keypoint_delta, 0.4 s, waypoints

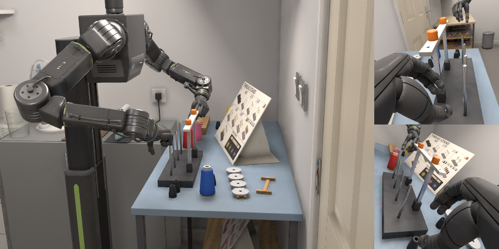R -102 415 1299, -4 88 46, 67 -32 67, 40, tips 13 13 105, 20 65 106, 5 66 105, -8 34 55, -18 33 50. L 4 435 1749, -50 79 -36, -34 20 92, 24, tips 13 -21 105, 19 -58 105, 5 -58 106, -8 -34 54, -18 -33 50. Base. Camera 1449, -1 25 97, 100 3 0

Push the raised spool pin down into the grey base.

R500500500497501497503499503t500500500i500500500r500500499l500500500 L431458484575533494570517488t500501500i500500500m500500500r500501501l500500500 B500500500
